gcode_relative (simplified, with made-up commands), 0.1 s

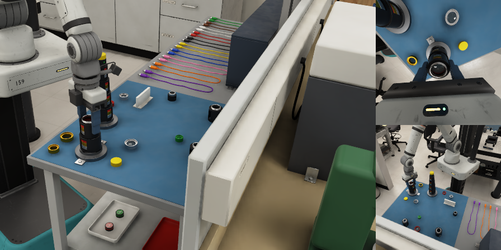R 535 -34 94, 0 -1 -100, 100 -3 0, 51. Base. Camera 1400 -607 732, -56 64 -52, 72 69 6

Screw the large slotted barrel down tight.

G91 G1 X-0.3 Y-0.2 Z-0.2 A0.1 B0.0 C-11.6 S40.4
